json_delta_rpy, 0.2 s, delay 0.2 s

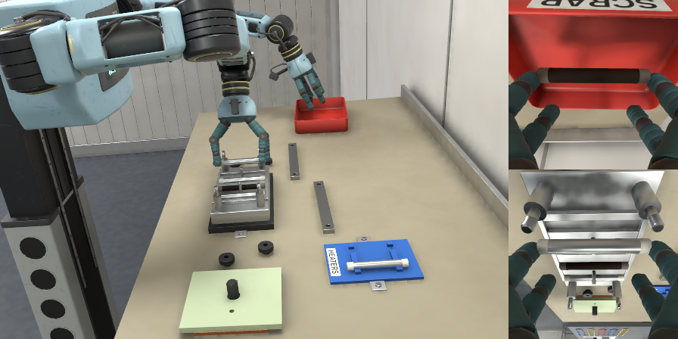R 351 -2 91, 0 -41 -91, 100 0 0, 96, tips 18 -55 131, 19 57 131, -19 48 133, -19 -47 133. L 545 432 79, 41 -3 -91, 6 100 0, 95, tips 18 56 131, 19 -55 130, -19 -42 132, -19 43 132. Base. Camera 459 -1001 530, -7 90 -42, 99 4 -9

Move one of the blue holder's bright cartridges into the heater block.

{"right": {"position": {"x": -0.1, "y": 0.4, "z": -8.6}, "grip": 0.72}, "left": {"position": {"x": 0.6, "y": 0.2, "z": -15.6}, "grip": 0.72}}
